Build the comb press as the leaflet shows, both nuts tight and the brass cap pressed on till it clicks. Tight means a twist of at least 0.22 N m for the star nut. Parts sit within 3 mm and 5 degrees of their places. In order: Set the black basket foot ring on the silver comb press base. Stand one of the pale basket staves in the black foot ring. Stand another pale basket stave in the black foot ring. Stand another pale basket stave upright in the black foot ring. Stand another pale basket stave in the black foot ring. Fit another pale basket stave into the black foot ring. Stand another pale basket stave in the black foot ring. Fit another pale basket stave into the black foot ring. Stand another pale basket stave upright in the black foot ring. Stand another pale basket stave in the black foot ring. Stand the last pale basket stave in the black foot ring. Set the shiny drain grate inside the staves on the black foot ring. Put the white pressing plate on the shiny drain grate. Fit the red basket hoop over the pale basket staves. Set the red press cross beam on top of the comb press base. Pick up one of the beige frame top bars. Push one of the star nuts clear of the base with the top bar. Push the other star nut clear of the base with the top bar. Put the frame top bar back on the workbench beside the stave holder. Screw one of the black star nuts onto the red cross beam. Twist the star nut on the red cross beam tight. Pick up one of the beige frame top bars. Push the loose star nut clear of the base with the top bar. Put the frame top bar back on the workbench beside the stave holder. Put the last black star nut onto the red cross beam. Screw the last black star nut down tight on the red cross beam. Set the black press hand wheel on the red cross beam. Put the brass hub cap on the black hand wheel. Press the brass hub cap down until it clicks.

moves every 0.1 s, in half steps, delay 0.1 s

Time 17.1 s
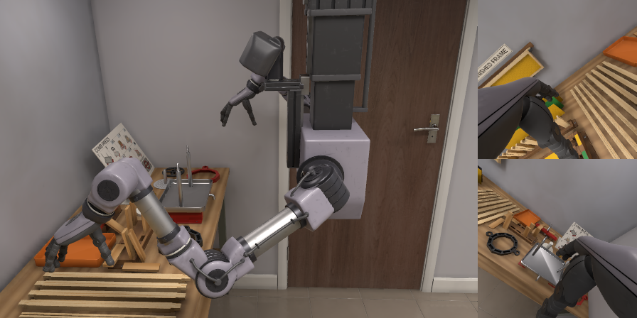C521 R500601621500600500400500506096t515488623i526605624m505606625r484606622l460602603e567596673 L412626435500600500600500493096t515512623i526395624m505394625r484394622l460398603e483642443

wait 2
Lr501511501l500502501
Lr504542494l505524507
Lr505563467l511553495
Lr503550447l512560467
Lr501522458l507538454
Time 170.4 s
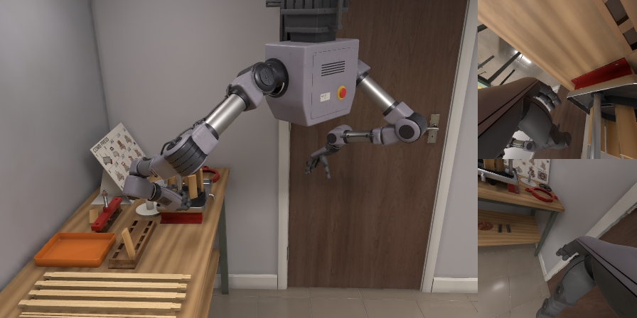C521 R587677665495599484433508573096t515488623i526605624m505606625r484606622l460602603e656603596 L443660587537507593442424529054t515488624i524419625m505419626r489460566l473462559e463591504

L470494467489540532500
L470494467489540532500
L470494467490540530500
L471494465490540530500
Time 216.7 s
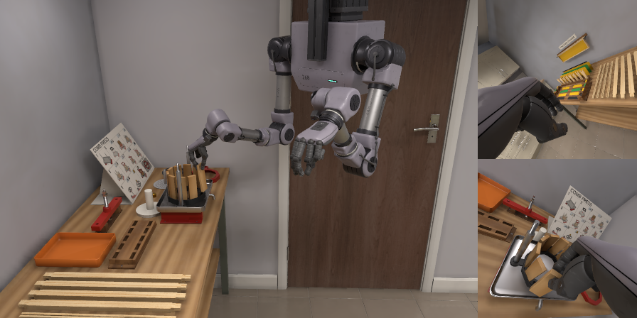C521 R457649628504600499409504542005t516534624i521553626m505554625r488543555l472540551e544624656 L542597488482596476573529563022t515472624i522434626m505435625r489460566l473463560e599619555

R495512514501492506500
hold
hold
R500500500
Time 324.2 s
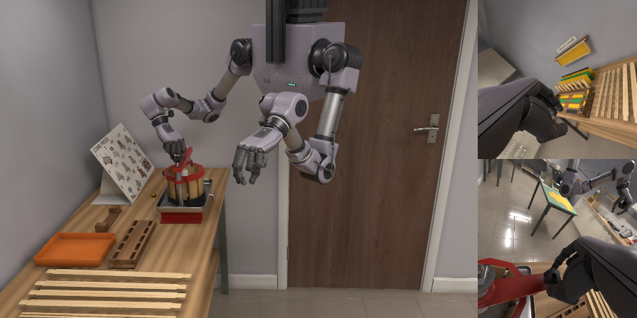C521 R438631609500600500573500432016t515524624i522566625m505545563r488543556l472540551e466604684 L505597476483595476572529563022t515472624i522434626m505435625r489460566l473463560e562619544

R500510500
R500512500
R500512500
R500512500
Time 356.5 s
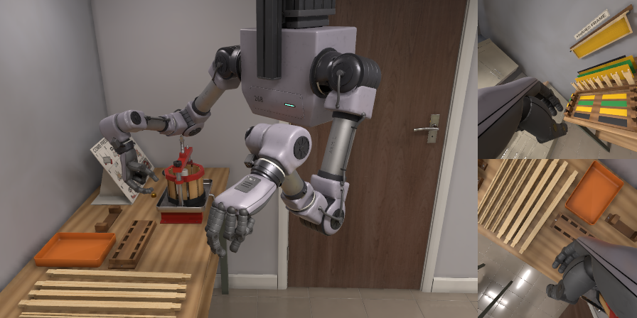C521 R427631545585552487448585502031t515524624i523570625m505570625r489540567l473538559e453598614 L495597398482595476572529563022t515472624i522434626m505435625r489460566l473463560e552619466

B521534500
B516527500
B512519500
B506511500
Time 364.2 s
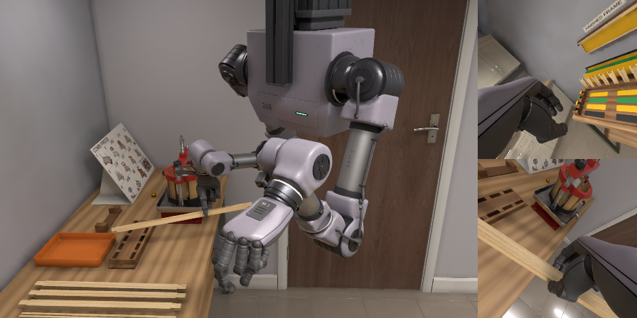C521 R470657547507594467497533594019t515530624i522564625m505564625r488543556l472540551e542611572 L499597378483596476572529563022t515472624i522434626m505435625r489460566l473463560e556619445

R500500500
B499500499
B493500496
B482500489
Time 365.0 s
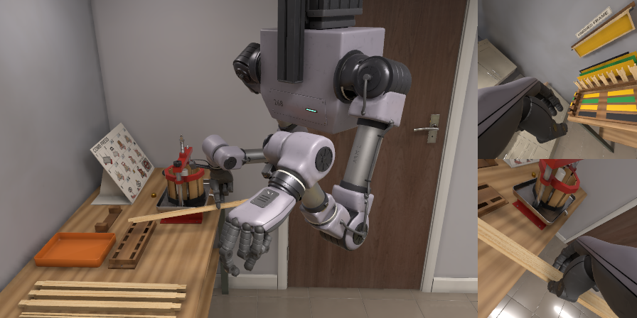C521 R483657561505594466503534594019t515530624i522564625m505564625r488543556l472540551e553612581 L501597390481595477576529558022t515472624i522434626m505435625r489460566l473463560e561619453

B437502462
B435502460
B437502461
B443502465
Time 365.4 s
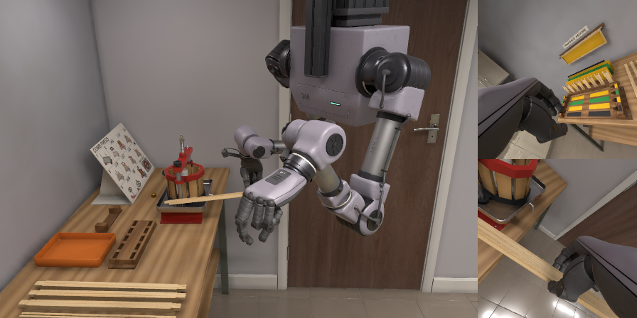C521 R510657584501594466514534593019t515530624i522564625m505564625r488543556l472540551e581611596 L508597413479596479582529549022t515472624i522434626m505435625r489460566l473463560e575619468

B452501470
B462501476
B475501485
B488500493
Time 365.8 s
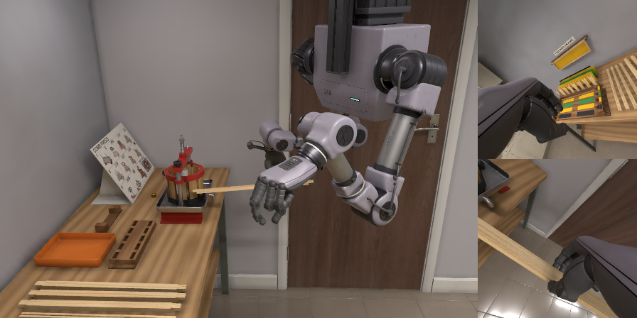C521 R530657599498594466521534592019t515530624i522564625m505564625r488543556l472540551e605611606 L515597428477596481586529543022t515472624i522434626m505435625r489460566l473463560e587619479

hold
hold
hold
hold
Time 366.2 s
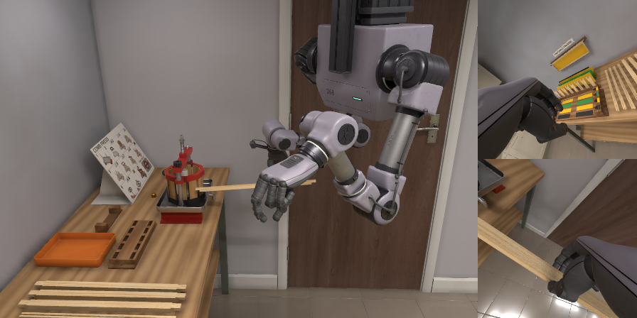C521 R532657600498594466522534591019t515530624i522564625m505564625r488543556l472540551e608611607 L516597430477595481586529542022t515472624i522434626m505435625r489460566l473463560e589619480

hold
R506508512506500499500
R515518526511500498500
R528532549520498497500
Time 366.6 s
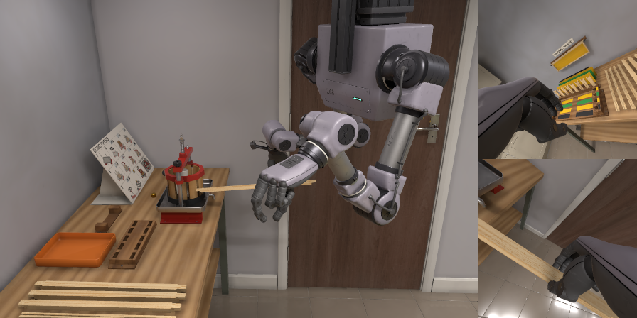C521 R533658602499595468522531592019t515530624i522564625m505564625r488543556l472540551e608611607 L516597430477595481586529542022t515472624i522434626m505435625r489460566l473463560e589619480

R538542566525496496500
R545548579528496499500
R547552581525498504500
R543560575520498507500
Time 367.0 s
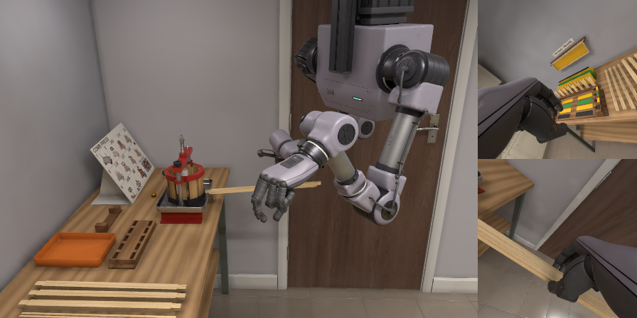C521 R542667617501599485521514597019t515530624i522564625m505564625r488543556l472540551e614606615 L516597430477596482586529542022t515472624i522434626m505435625r489460566l473463560e589619480

R538570569518496509500
R530578560514490508500
R519580547511484506500
R509562534509484502500
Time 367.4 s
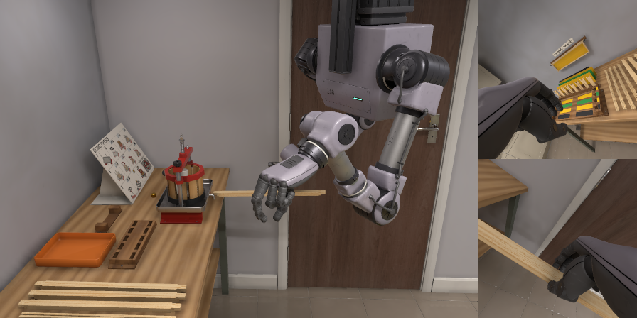C521 R549683631496600497515504599019t515530624i522564625m505564625r488543556l472540551e619599624 L516597430477596481586529542022t515472624i522434626m505435625r489460566l473463560e589619480

R503542522506486499500
R500520510
R499506504500496500500
R498500499
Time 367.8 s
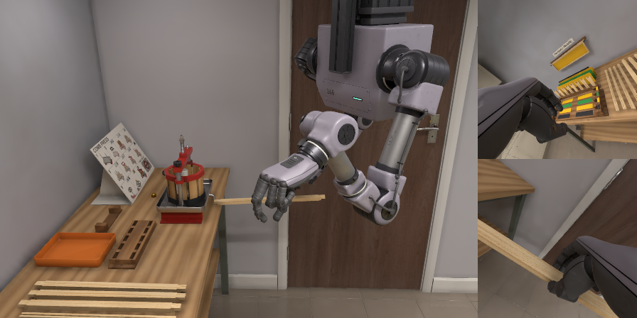C521 R550691635497600500507500600019t515530624i522564625m505564625r488543556l472540551e617599626 L516597430477596481586529542022t515472624i522434626m505435625r489460566l473463560e589619480

hold
hold
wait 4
R498504499500500503500
R501510498501498506500
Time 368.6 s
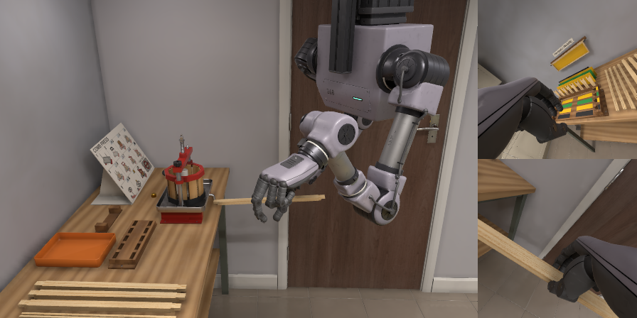C521 R550691635496600500506501600019t515530624i522564625m505564625r488543556l472540551e617599626 L516597430477596481586529542022t515472624i522434626m505435625r489460566l473463560e589619480

R501514498501498508500
R503512500502498507500
R500508500
hold
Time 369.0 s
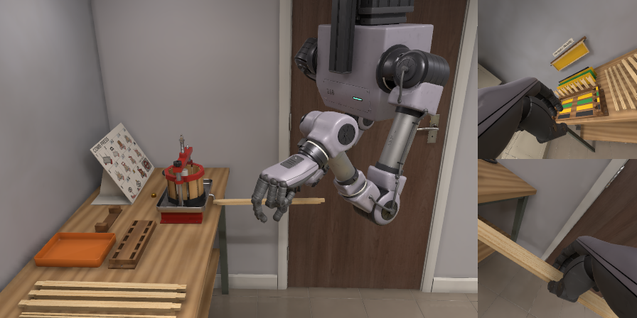C521 R550693635492600501505500600019t515530624i522564625m505564625r488543556l472540551e617600625 L516597430477595481586529542022t515472624i522434626m505435625r489460566l473463560e589619480

R500500500499500502500
hold
hold
R489500502
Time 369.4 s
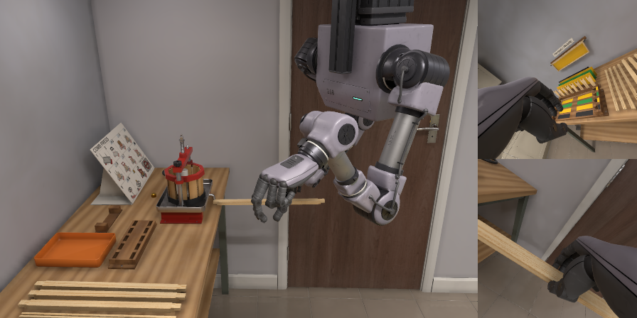C521 R550694635492600500505500600019t515530624i522564625m505564625r488543556l472540551e618600625 L516597430477596481586529542022t515472624i522434626m505435625r489460566l473463560e589619480

R476500502
R459498504
R449498504
R443500502
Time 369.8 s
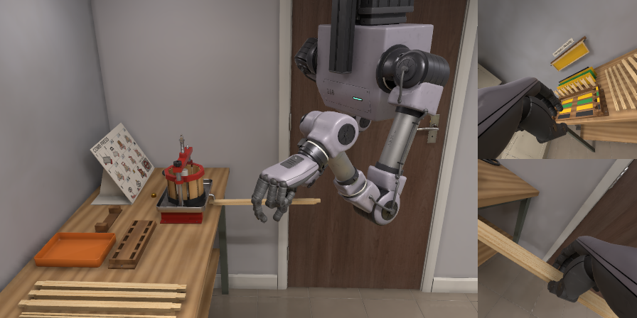C521 R544694636491600500505500600019t515530624i522564625m505564625r488543556l472540551e614602626 L516597430477595481586529542022t515472624i522434626m505435625r489460566l473463560e589619480

R443500502
R445500503
R446498505
R445498503
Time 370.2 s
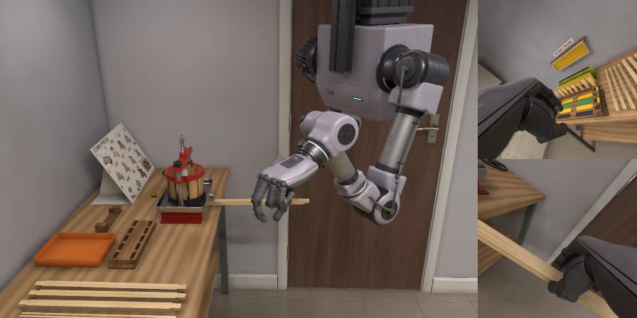C521 R532694636491600500505500600019t515530624i522564625m505564625r488543556l472540551e605607629 L516597430477595481586529542022t515472624i522434626m505435625r489460566l473463560e589619480

R443500502
R445500503
R445498503
R445498503
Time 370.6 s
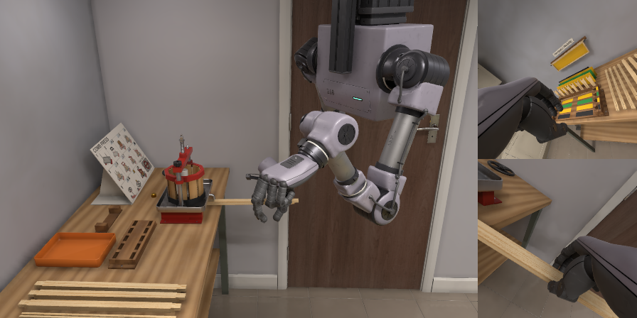C521 R520694637492600500505500600019t515530624i522564625m505564625r488543556l472540551e596611630 L516597430477595481586529542022t515472624i522434626m505435625r489460566l473463560e589619480

R445500503
R445500503
R442498504
R446500502
